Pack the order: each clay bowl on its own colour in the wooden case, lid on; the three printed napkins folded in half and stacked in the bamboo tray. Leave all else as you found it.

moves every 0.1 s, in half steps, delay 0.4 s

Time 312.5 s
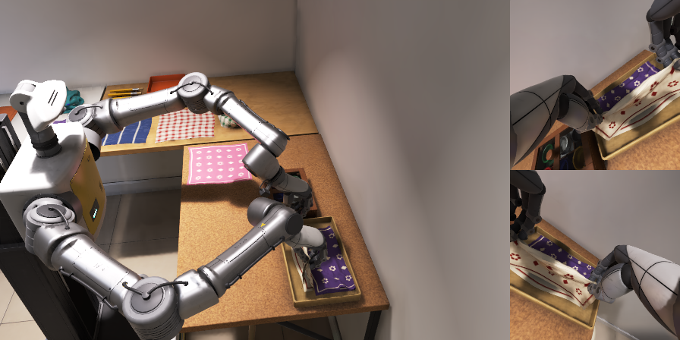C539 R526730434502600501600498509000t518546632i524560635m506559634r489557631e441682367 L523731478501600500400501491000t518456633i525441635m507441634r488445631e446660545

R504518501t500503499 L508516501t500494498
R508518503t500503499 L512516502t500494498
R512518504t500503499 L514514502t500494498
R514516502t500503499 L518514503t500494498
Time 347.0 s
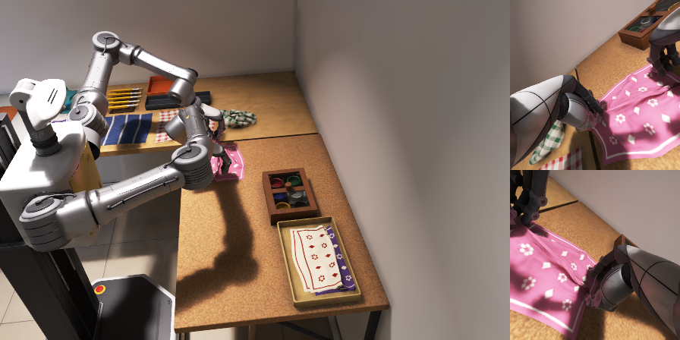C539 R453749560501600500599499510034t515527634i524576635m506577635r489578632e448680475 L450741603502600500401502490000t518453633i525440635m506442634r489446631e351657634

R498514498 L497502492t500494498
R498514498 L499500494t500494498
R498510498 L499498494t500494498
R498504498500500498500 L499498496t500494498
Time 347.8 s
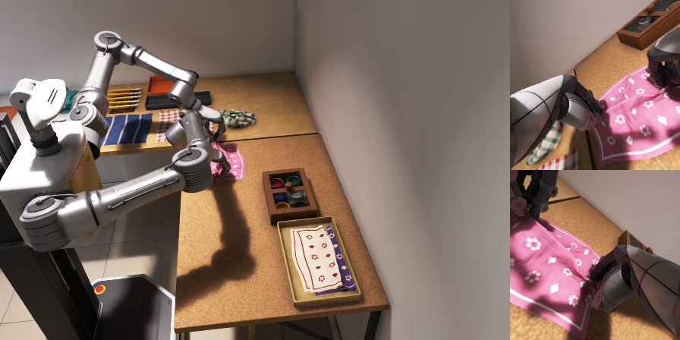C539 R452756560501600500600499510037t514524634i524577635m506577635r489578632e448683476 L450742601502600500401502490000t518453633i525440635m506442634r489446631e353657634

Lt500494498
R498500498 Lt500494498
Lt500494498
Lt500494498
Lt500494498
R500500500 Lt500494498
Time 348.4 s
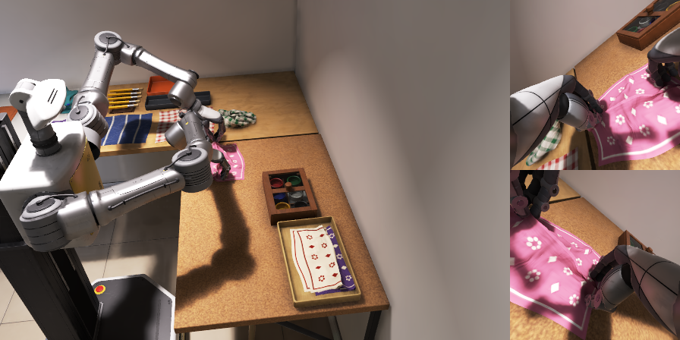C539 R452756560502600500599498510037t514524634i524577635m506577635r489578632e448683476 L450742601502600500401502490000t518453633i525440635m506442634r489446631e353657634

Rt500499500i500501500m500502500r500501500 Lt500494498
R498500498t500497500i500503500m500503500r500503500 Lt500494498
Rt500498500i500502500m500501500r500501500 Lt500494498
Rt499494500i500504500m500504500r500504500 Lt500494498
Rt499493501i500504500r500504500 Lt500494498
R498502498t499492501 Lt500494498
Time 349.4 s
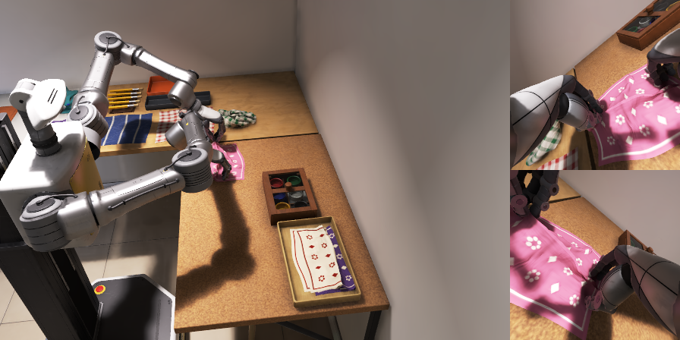C539 R452756560502600500599498510044t514522634i525582635m506582635r488582632e448684476 L450742601502600500401502490000t518453633i525440635m506442634r489446631e353657634

Rt499491500i500501500m500501500 L498498498t500494498
R496502497t499491500i500503500m500503500r500503500 Lt500494498
Rt499492500m500503500r500504500 Lt500494498
R496500497i500503500 Lt500494498
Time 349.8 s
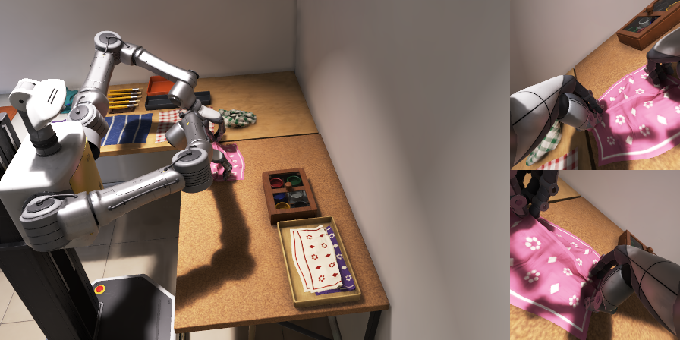C539 R452756560502600500600498510051t513517634i525585635m506585635r488585632e448684476 L450742601502600500401502490000t518453633i525440635m506442634r489446631e353657634

Lt500494498
Rt499492499i500504500m500504500r500503500 Lt500494498
Rt499494499i500502500m500503500r500502500 Lt500494498
Rt499492499i500505500m500505500r500505500 Lt500494498
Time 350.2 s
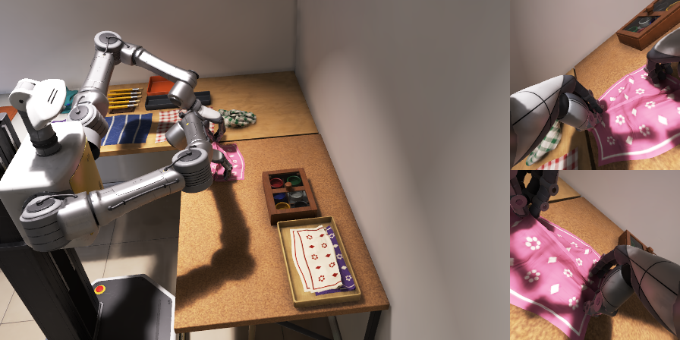C539 R452756560502600500600498510060t512511634i525588635m506588635r488588632e448684476 L450742601502600500401502490000t518453633i525440635m506442634r489446631e353657634

Rt499495500i500503500 Lt500494498
R498500498t499493500i500506500m500509500r500506500 Lt500494498
Rt499496500m500509500 Lt500494498
Rm500508500 Lt500494498
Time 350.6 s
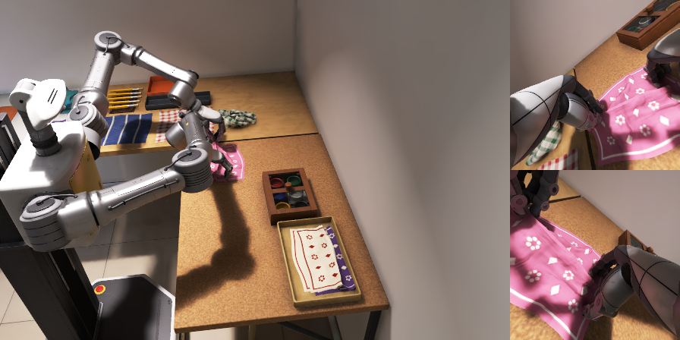C539 R452756560502600500600498510070t511505633i525591635m506591635r488592632e448684476 L450742601502600500401502490000t518453633i525440635m506442634r489446631e353657634

Rt500498500i500503500m500507500r500503500 Lt500494498
R498500500t500497500i500503500m500507500r500503500 Lt500494498
Ri500503500r500503500 Lt500494498
R498500498t499495499i500504500m500506500r500504500 Lt500494498
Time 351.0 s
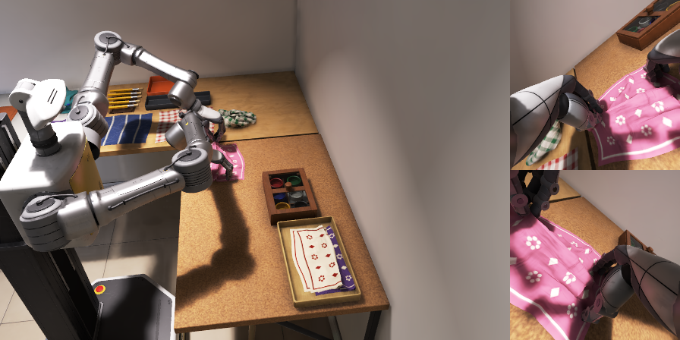C539 R452757560502600500599498510082t510499633i525597635m506598635r488598632e448684476 L450742601502600500401502490000t518453633i525440635m506442634r489446631e353657634

Rt499497500 Lt500494498
Rt499494499i500505500m500507500r500505500 Lt500494498
Ri500504500 Lt500494498
Lt500494498
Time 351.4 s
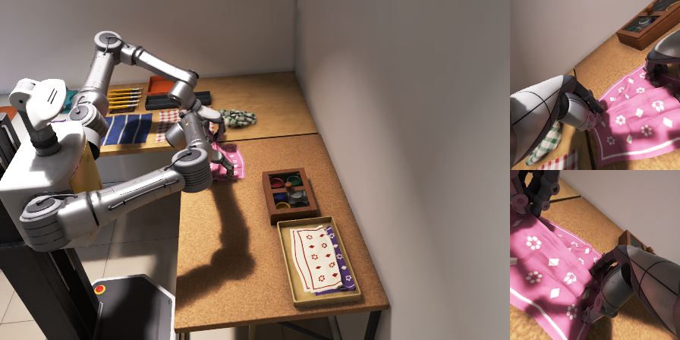C539 R452757560502600500599498510089t510497634i525601635m506605635r488601632e448684476 L450742601502600500401502490000t518453633i525440635m506442634r489446631e353657634

Rt500497500i500501500m500503501r500502499 Lt500494498
Rt499496499i500503500m500505500r500504499 Lt500494498
Lt500494498
Rt500501501 Lt500494498
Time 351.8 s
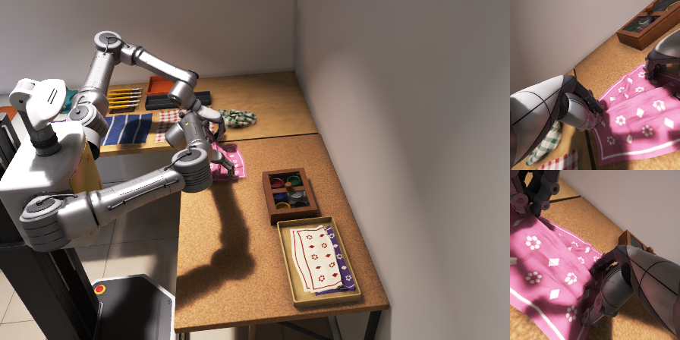C539 R452757560502600500599498510099t509493633i525607635m506610635r488607632e448684476 L450742601502600500401502490000t518453633i525440635m506442634r489446631e353657634

R500500498m500502500 Lt500494498
Rt500501500i500502499m500503500r501503500 Lt500494498
Rt500501500 Lt500494498
R498502498 Lt500494498
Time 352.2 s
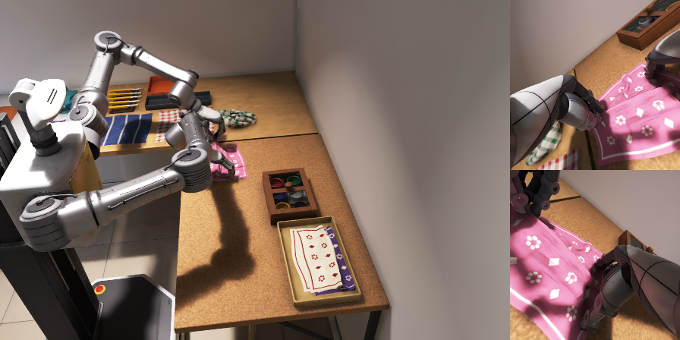C539 R452757560502600500599498510104t509488632i525610635m506613635r488611631e448684476 L450742601502600500401502490000t518453633i525440635m506442634r489446631e353657634

Ri500501500 Lt500494498
Rm500501500 Lt500494498
R500500498 Lt500494498
Rt500501500 Lt500494498
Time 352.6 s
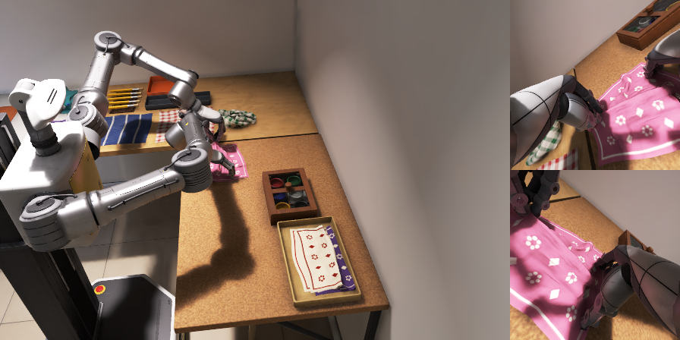C539 R452757560502600500599498510104t509489632i525612635m506614635r489614631e448684476 L450742601502600500401502490000t518453633i525440635m506442634r489446631e353657634

Rt500502500m500500501 Lt500494498
Lt500494498
Rt500502500 Lt500494498
Rt500500501 Lt500494498
R498502498m500500499 Lt500494498
Rt500499500 Lt500494498
Rm500500499 Lt500494498
Rt500498499m500499500 Lt500494498
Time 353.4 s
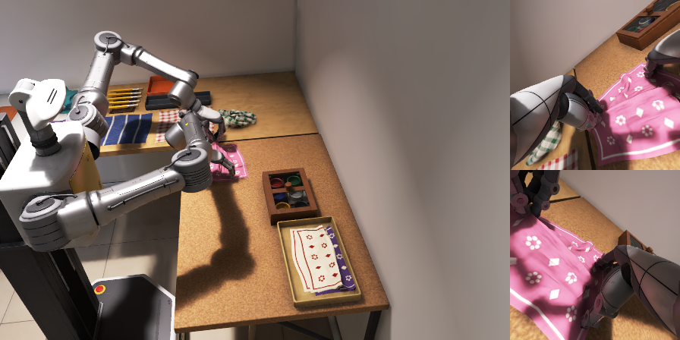C539 R452757560503600500599498510104t509491632i525613635m506614636r489614631e448684476 L450742601502600500401502490000t518453633i525440635m506442634r489446631e353657634

Rt500498499 Lt500494498
R498500498t500498499 Lt500494498
Rt500498499 Lt500494498
Lt500494498
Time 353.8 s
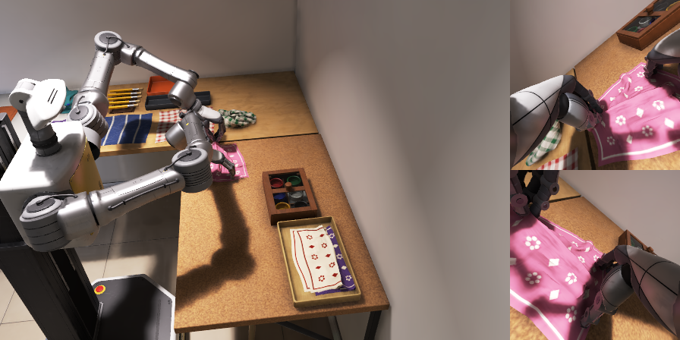C539 R452757560502600500600498510104t509491633i525613635m506614635r489614631e448684476 L450742601502600500401502490000t518453633i525440635m506442634r489446631e353657634

Lt500494498
Rm500498501 Lt500494498
Rt500501500 Lt500494498
Rt500502501 Lt500494498
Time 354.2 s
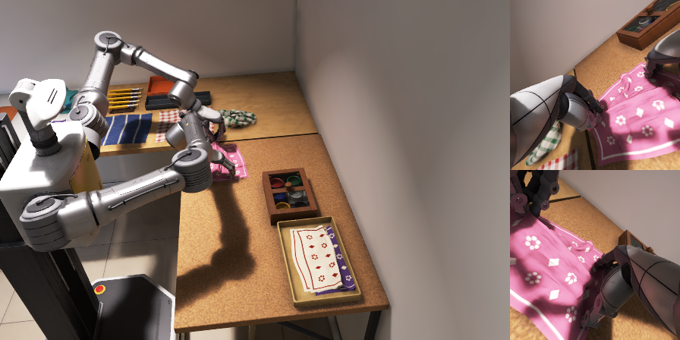C539 R452757560502600500599498510104t509490632i525613635m506613635r489614631e448684476 L450742601502600500401502490000t518453633i525440635m506442634r489446631e353657634

Rt500501501 Lt500494498
R498502500t500500501 Lt500494498
Lt500494498
R496500497 Lt500494498
Lt500494498
Rt500498499 L498498498t500494498
Lt500494498
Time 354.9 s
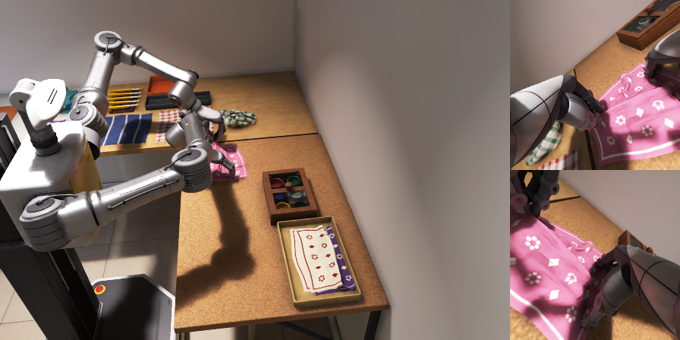C539 R452757560502600500599498510104t509490633i525613635m506613635r489614631e448684476 L450742601502600500401502490000t518453633i525440635m506442634r489446631e353657634

Rm500498500 Lt500494498
Rt500498499 Lt500494498
Lt500494498
Lt500494498
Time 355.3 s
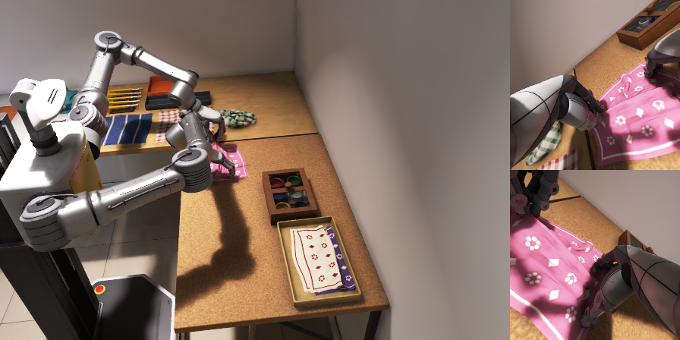C539 R452757560502600500599498510104t509491633i525613635m506613635r489614631e448684476 L450742601502600500401502490000t518453633i525440635m506442634r489446631e353657634

Rt500501500m500497501 Lt500494498
Lt500494498
Rt500502500 Lt500494498
Rt500501501 Lt500494498
Rt500500501 Lt500494498
Lt500494498
Rt500502501i500498501m500497500r500498500 Lt500494498
Ri500496501m500496500r500496500 Lt500494498
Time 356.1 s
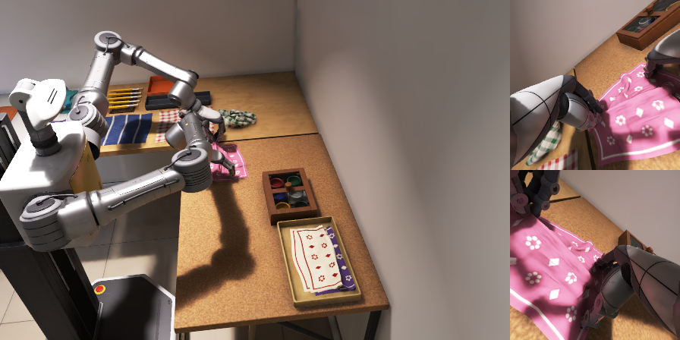C539 R452757560502600500599498510104t509490632i525613635m506614635r489614631e448684476 L450742601502600500401502490000t518453633i525440635m506442634r489446631e353657634

Rt500505501i500495501m500499500r500493500 Lt500494498
Rt500509502i500495501m500499500 Lt500494498
R498502498t500511502i500495501m500497500r500496500 Lt500494498
Rt500511502 Lt500494498
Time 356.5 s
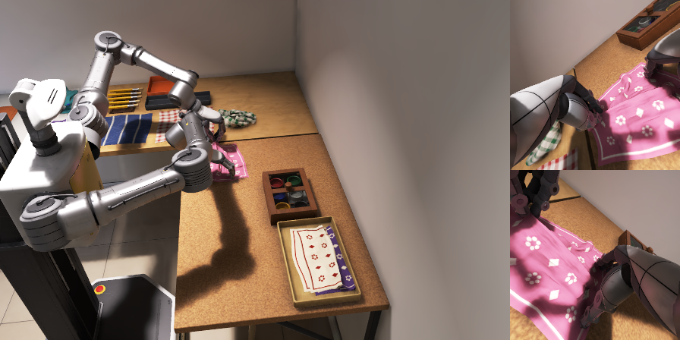C539 R452757560502600500599498510104t509492634i525612635m506612636r489613631e448684476 L450742601502600500401502490000t518453633i525440635m506442634r489446631e353657634

Rt500510502 Lt500494498
Rt500508501i500497500 Lt500494498
Rt500508501r500499500 Lt500494498
R500500498t500508500 Lt500494498
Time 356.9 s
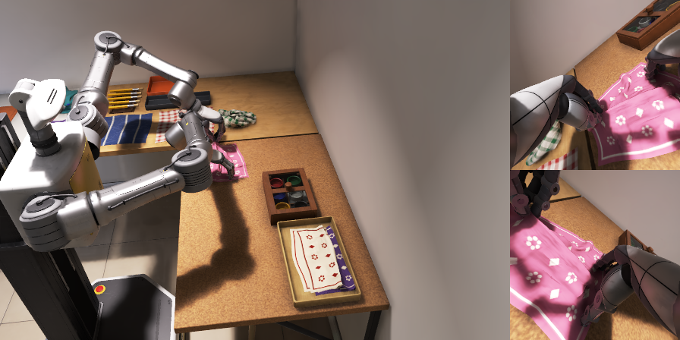C539 R452757560502600500599498510098t509494634i525606636m506611635r489606631e448684476 L450742601502600500401502490000t518453633i525440635m506442634r489446631e353657634

Rt500508500m500497500 Lt500494498
Rt500508500i500498500r500498501 Lt500494498
Rt500508500i500497500m500497500r500497501 Lt500494498
Rt500508500i500497500m500497500r500497500 Lt500494498
Rt500508500i500497500m500496500r500497500 Lt500494498
Rt500508501i500497500m500496501r500497500 Lt500494498
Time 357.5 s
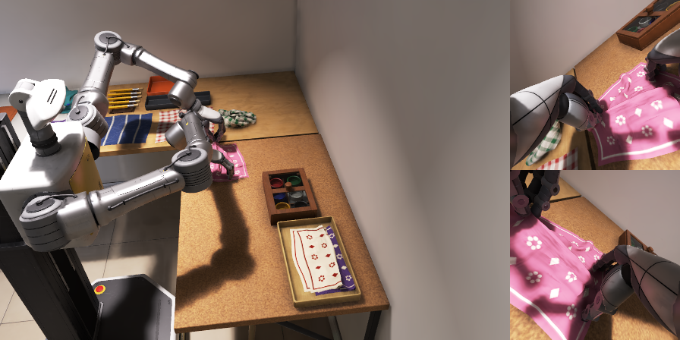C539 R452757560501600500599499510089t510500634i525602636m506608635r489605631e448684476 L450742601502600500401502490000t518453633i525440635m506442634r489446631e353657634

Rt500509500i500496499m500496500r500497500 Lt500494498
R500502498t500509500i500497500r499497500 Lt500494498
Rt500508500i500498500m500496500 Lt500494498
Rt500510500i500497500m500496500r500496500 Lt500494498
Rt500510500 Lt500494498
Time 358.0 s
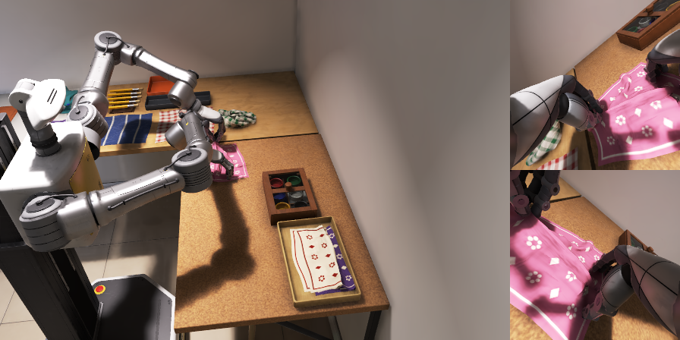C539 R452756560501600500599499510081t511503634i525597636m506604636r489600631e448684476 L450742601502600500401502490000t518453633i525440635m506442634r489446631e353657634

Rt500510500i500497500m500496500 Lt500494498
Rt500510500i500497500m500496500r500497500 Lt500494498
Rt500511500i500497500m500496500 Lt500494498
Rt500511500i500497500m500496500r500497500 Lt500494498
Rt500510500m500496500r500498500 Lt500494498
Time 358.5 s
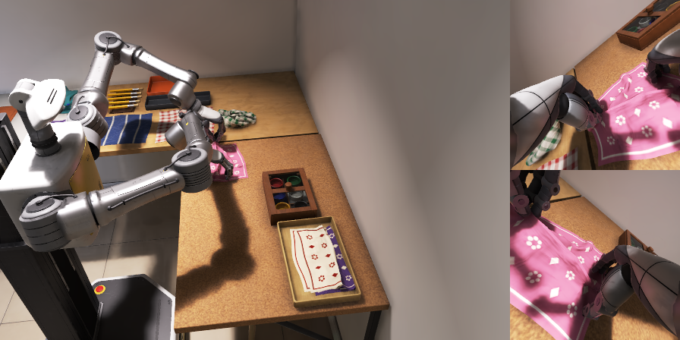C539 R451756560501600500599499510074t511506634i525593636m506600635r489595631e448684476 L450742601502600500401502490000t518453633i525440635m506442634r489446631e353657634

Rt500507500r500498500 Lt500494498
Rt500505500i500500499r500498500 Lt500494498
R498498498500500500500t500505500r500498500 Lt500494498
R500498498t500503500i500502500m501500500r500501500 Lt500494498
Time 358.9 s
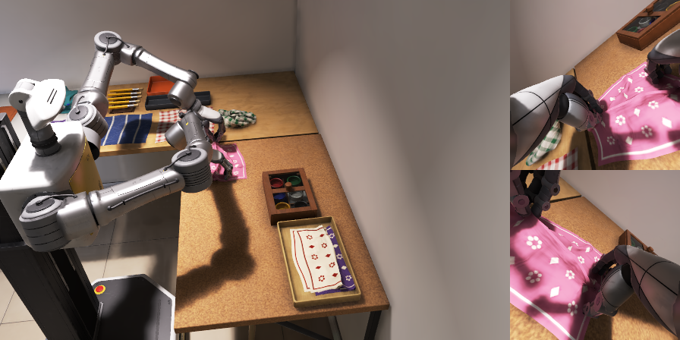C539 R451756560501600500599499510068t512509634i525590636m506596635r489592631e448684476 L450742601502600500401502490000t518453633i525440635m506442634r489446631e353657634

R502496498502500498500t499497500i500506500m500502500r500505500 Lt500494498
R500488498t499493499i500508500m500504500r500509500 Lt500494498
R498480498t500500499i500499500m500499500r500498500 Lt500494498
R498480498500502498500t501506500i500492500m500494500r500492500 Lt500494498
R498486498t502510500i500488500m500490500r500488500 Lt500494498
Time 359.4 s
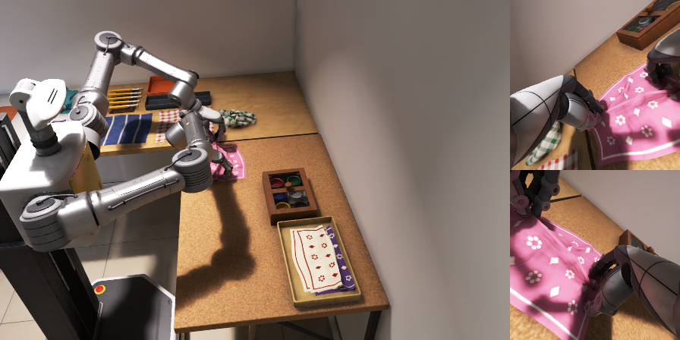C539 R452756560501600500599499510065t512511634i525591635m507594635r489590631e448684476 L450742601502600500400502490000t518453633i525440635m506442634r489446631e353657634

Rt502511500i500489500m500489500r500490500 Lt500494498
R500496498t502511500i500489500m500489500r500490500 Lt500494498
Rt501509500i500495500m500489500r500495500 Lt500494498
Rt500502500i500495500m500495500r500496500 Lt500494498
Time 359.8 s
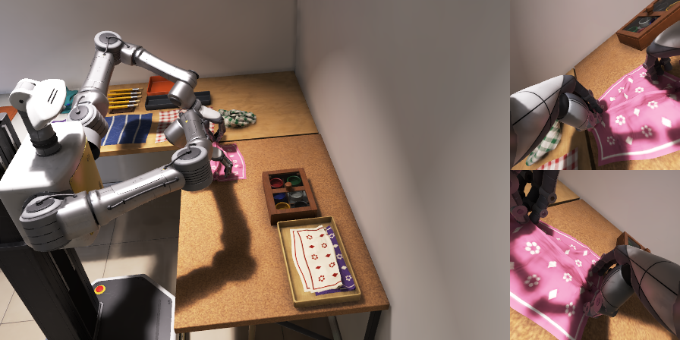C539 R452753560502600501600498509063t512512634i525589635m507592635r489589631e448682476 L450742601502600500401502490000t518453633i525440635m506442634r489446631e353657634

Rt500502500m500496500 Lt500494498
Rt499500500i500499500m500499500 Lt500494498
Rt500506499i500497499m500498499 Lt500494498
Rt500501500i500499500m500499500 Lt500494498
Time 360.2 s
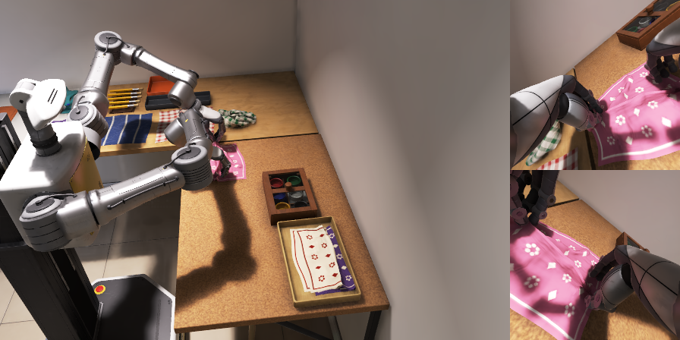C539 R452753560502600501600498509038t514524634i525578635m506578635r489578632e448681476 L450742601502600500401502490000t518453633i525440635m506442634r489446631e353657634

Rt500501500 Lt500494498
Rt500504500i500498500m500498500 Lt500494498
Rt500499500i500501500m500501500 Lt500494498
R498500498m500501500 Lt500494498
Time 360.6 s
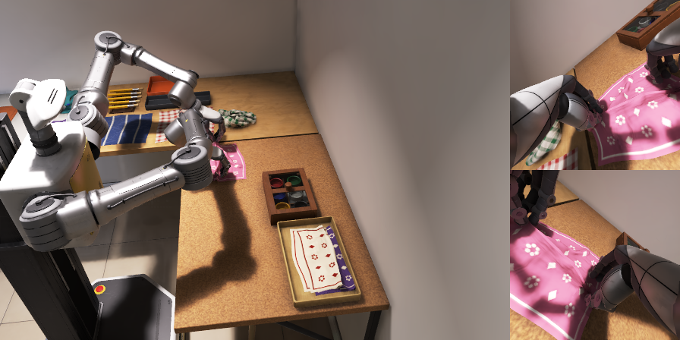C539 R452753560502600501600498509032t515527633i525575635m506576635r489577632e448681476 L450742601502600500401502490000t518453633i525440635m506442634r489446631e353657634

R498504500 Lt500494498
R498506500 Lt500494498
R498508500 Lt500494498
R498508500 Lt500494498
R498508500 Lt500494498
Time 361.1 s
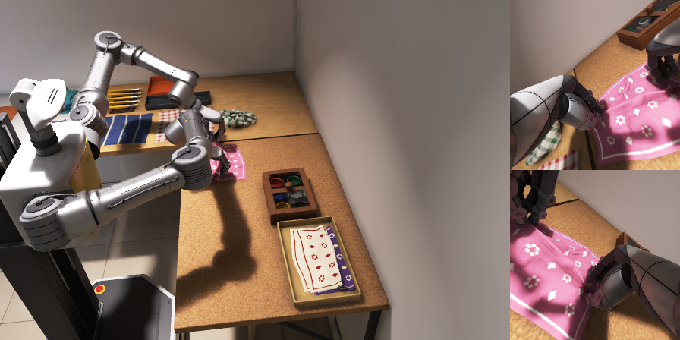C539 R452753560502600501600498509033t515526634i525575635m506576635r489577632e448681476 L450742601502600500401502490000t518453633i525440635m506442634r489446631e353657634

R498508500 Lt500494498
R498506498 Lt500494498
R498502498 Lt500494498
Lt500494498
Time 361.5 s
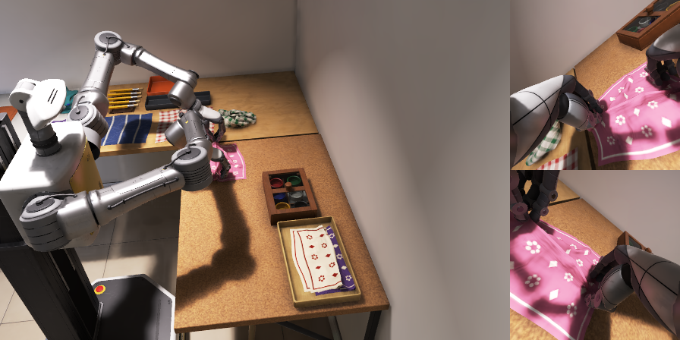C539 R452755561502600500600498509034t514525634i525576635m506576635r489577632e448682476 L450742601502600500401502490000t518453633i525440635m506442634r489446631e353657634

Rt500500501 Lt500494498
R500500498 Lt500494498
Lt500494498
Lt500494498
Rt500501500 Lt500494498
Rt500502500i500499500m500499500r500498500 Lt500494498
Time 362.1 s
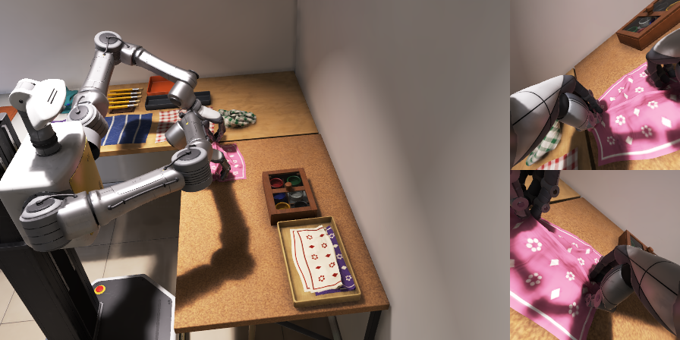C539 R452756561502600501600498509034t514526634i525576635m506576635r489577632e447683477 L450742601502600500401502490000t518453633i525440635m506442634r489446631e353657634

Rt500503499m500499500r500496500 Lt500494498
Rt501508499i500497500m500499500r500495500 Lt500494498
Rt501511498i500495499m500498500r500496500 Lt500494498
Rt501512498 Lt500494498
Rt501509498i499496499m500497499r500498500 Lt500494498
Rt500506499r500498500 Lt500494498
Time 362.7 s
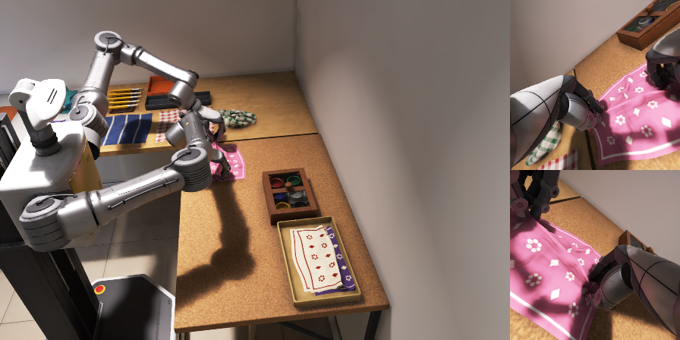C539 R452756561502600501600498509033t514526634i525575635m506575635r489575632e447683477 L450742601502600500401502490000t518453633i525440635m506442634r489446631e353657634

Rt500503499i500498500m500497500r500498500 Lt500494498
R496500497t499502500i500498500r500498500 Lt500494498
Rt499502500i500498500m500498500r500498500 Lt500494498
Rt499502500i500498500r500498500 Lt500494498
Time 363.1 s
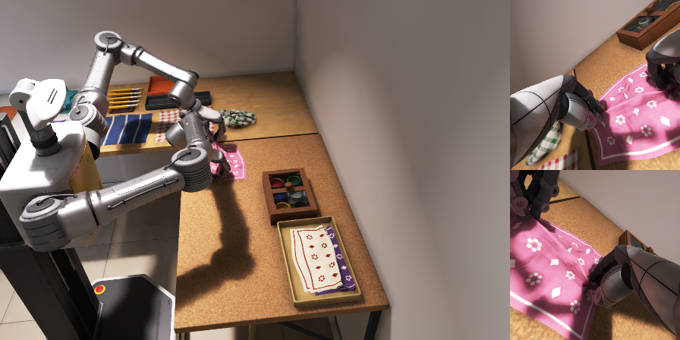C539 R452757561502600500600498509019t516536633i525570634m506573635r489570632e447683477 L450742601502600500401502490000t518453633i525440635m506442634r489446631e353657634

R498502498t499502500m500497500r500498500 Lt500494498
Rt499500500r500498500 Lt500494498
Rt499498500 Lt500494498
Rr500498500 Lt500494498
Rt499503500i500498500m500496500 Lt500494498
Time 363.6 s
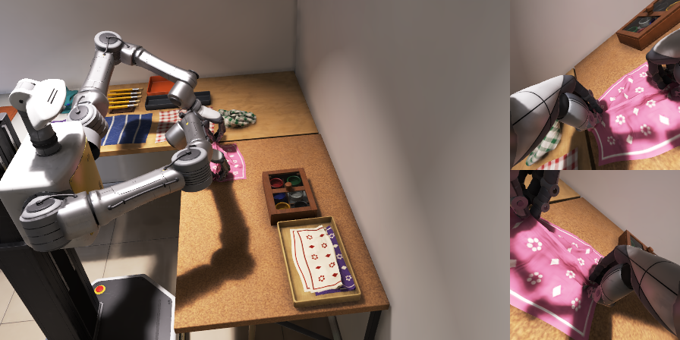C539 R452757561502600501600498509012t517540632i524566634m506571635r489567631e447683477 L450742601502600500401502490000t518453633i525440635m506442634r489446631e353657634

Rt500504500 Lt500494498
Rt500504499 Lt500494498
Rt500503499i500498500m500495499r500499500 Lt500494498
Rt499502499 Lt500494498
Rt499501499 Lt500494498
Rt499501500r500499500 Lt500494498
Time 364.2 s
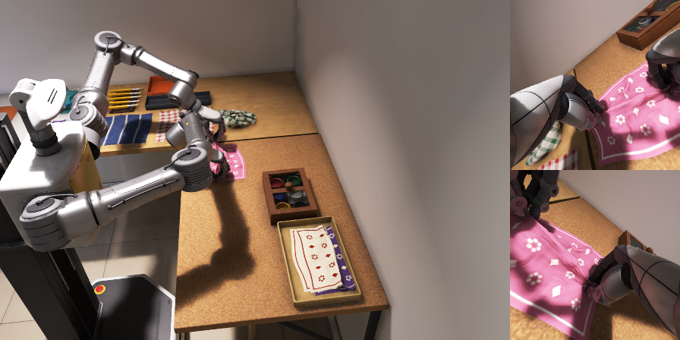C539 R452757561503600501600497509010t517541633i524565634m507570635r489564631e447683477 L450742601502600500401502490000t518453633i525440635m506442634r489446631e353657634

Rt499501500i500499499 Lt500494498
Rt499501500 Lt500494498
Rt499502500i500498500m500498500 Lt500494498
Rt499501500i500499500 Lt500494498
R496502499t499501500r500499500 Lt500494498
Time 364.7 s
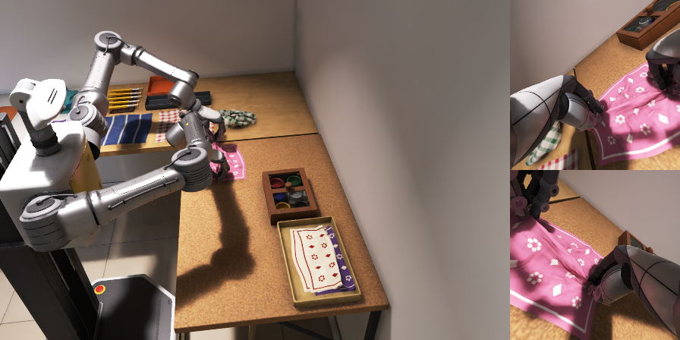C539 R452757561502600501600497509005t518544632i524564634m507567634r489563631e447683477 L450742601502600500401502490000t518453633i525440635m506442634r489446631e353657634

Rt499502500i500498500m500497500 Lt500494498
Rt499502500 Lt500494498
Rt499502500r500499500 Lt500494498
Rt500503499i500498499m500496499r500498500 Lt500494498
Rt500503499 Lt500494498
Rt500503499 Lt500494498
Rt499503499m499496500 Lt500494498
Rt499503499 Lt500494498
